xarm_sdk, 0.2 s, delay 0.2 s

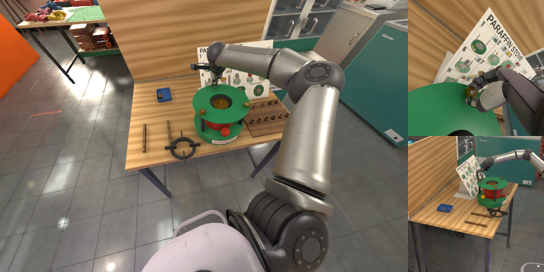R 628 -289 175, 0 0 -100, 83 -55 0, 17, tips 9 24 104, 19 53 106, 4 53 105, -9 36 47. Base. Head -22 55. Camera 119 -29 563, 53 -21 -82, -38 -93 0
arm.set_servo_cartesian([628.0, -289.3, 175.1, -180.0, -0.2, 56.5])
arm.set_gripper_position(179)
arm.move_thumb(9.1, 23.7, 103.8)
arm.move_index(18.7, 53.3, 105.6)
arm.move_middle(4.1, 53.3, 104.6)
arm.move_ring(-8.8, 36.0, 46.8)
base.move(0.0, 0.0, 0.0)
head.move(-22.1, 55.1)

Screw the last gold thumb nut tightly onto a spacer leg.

arm.set_servo_cartesian([627.2, -289.5, 175.9, -179.9, -0.2, 51.8])
arm.set_gripper_position(17)
arm.move_thumb(19.7, 56.7, 87.7)
arm.move_index(16.6, 33.5, 97.3)
arm.move_middle(4.2, 37.9, 97.2)
arm.move_ring(-8.7, 35.7, 47.4)
base.move(-0.1, 0.0, 0.0)
head.move(-22.0, 55.1)
